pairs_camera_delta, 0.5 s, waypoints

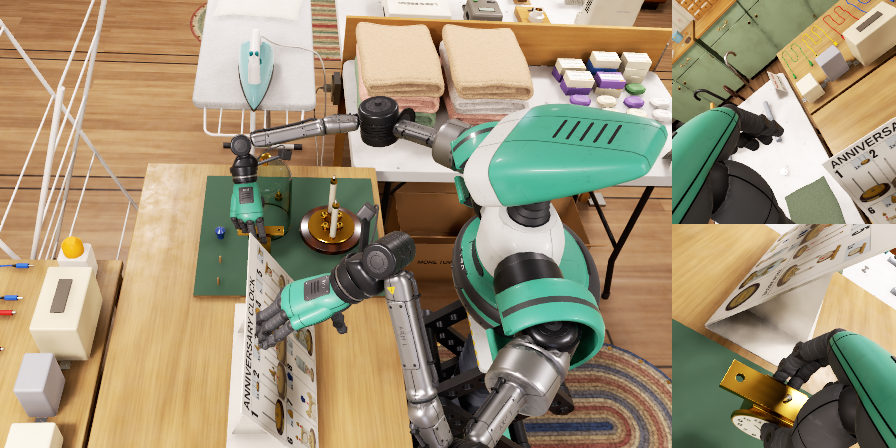R -184 21 1602, 9 66 74, 5 74 -67, 33, tips 15 23 124, 24 71 125, 6 71 125, -10 40 59, -21 40 54. L -50 158 1001, -7 67 74, 100 2 8, 96, tips 15 12 123, 21 -106 124, 4 -106 125, -13 -107 122, -28 -104 102. Base. Camera 1336, 7 -68 -73

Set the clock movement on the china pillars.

R: position x=+66 y=-88 z=-34 rotation rx=-3.2 ry=+25.6 rz=+27.6 grip=-15 thumb thumb_x=+1 thumb_y=+16 thumb_z=-4 index index_x=-1 index_y=-9 index_z=-2 middle middle_x=+0 middle_y=-7 middle_z=-2 ring ring_x=+0 ring_y=+1 ring_z=-3 little little_x=+0 little_y=+2 little_z=-3 | L: position x=+1 y=-1 z=+0 rotation rx=-0.1 ry=-0.1 rz=+0.0 | base forward=+0 left=+0 turn_left=+0.0
